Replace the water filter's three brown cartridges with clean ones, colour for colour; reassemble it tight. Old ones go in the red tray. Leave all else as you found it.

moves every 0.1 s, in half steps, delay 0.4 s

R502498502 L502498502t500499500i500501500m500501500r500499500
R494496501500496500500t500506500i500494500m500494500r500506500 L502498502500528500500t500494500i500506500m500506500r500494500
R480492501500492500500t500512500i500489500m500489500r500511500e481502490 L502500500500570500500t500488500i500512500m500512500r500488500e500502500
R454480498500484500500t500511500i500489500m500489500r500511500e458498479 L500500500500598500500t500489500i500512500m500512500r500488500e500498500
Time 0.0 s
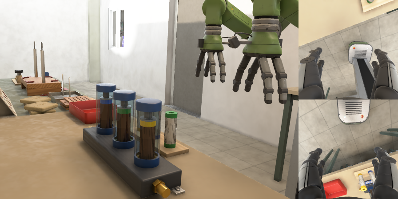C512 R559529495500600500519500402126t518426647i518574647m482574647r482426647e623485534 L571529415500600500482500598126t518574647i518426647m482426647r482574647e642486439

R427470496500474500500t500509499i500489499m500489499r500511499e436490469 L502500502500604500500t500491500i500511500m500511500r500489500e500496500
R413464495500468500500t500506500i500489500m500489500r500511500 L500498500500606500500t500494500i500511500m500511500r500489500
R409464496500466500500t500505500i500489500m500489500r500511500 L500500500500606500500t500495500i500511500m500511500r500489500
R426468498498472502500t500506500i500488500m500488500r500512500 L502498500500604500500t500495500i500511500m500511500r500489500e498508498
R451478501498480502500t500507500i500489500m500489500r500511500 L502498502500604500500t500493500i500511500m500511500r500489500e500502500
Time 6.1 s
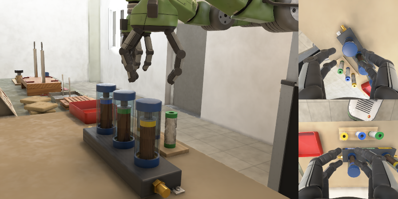C512 R491518453500600500553500415031t518476647i518523647m482523647r482477647e558476485 L503517385500600500400500509062t518539647i518461646m482461646r482539646e575480396

L503504503
L500518502
L498536502
L501554504e507522503
L503562503e513522503
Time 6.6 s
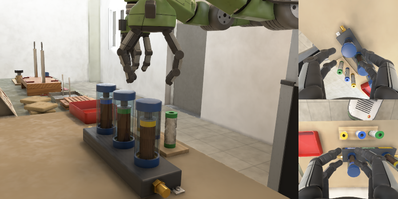C512 R491518453500600500553500415031t518476647i518523647m482523647r482477647e558476485 L503517385500600500400500509062t518539647i518461646m482461646r482539646e575479396

L505564503
L503558503t500495500i500505500m500505500r500495500
L502552502t500490499i500515498m500515498r500485498
L502548500t500499500i500501500m500501500r500499500
L502538500t500497500i500503500m500503500r500497500
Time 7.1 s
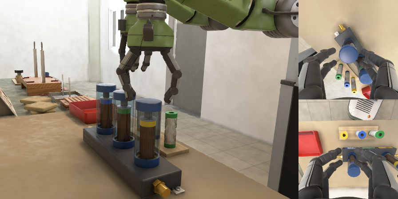C512 R491518453500600500553500415031t518476647i518523647m482523647r482477647e558476485 L503531386501600500400501509062t518539647i518461646m482461646r482539646e577486397

L502524500t500501501i500503501m500503501r500501501
L502510502t500500501i500504500m500504500r500500501
Lt500501500i500505500m500505500r500501500
Li500505500m500505500r500501500
Lt500484496i500521494m500520494r500478494
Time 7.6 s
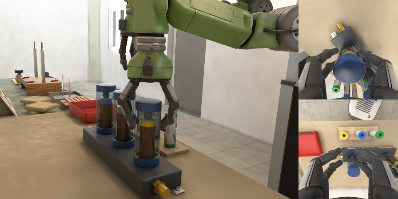C512 R491518453500600500553500415031t518476647i518523647m482523647r482477647e558476485 L503543386501600500400501509051t518534646i518467646m482467646r482533646e578491397

Lt500466488i500542480m500541480r500455480
Lt500455476i500555460m500554461r500442462
L500498500500496500500t500457477m500552462r500445463
L500496498500488500500t499458478i500555461m500552463r500447465
L500496498500470500500t499459479i500554462r500448466
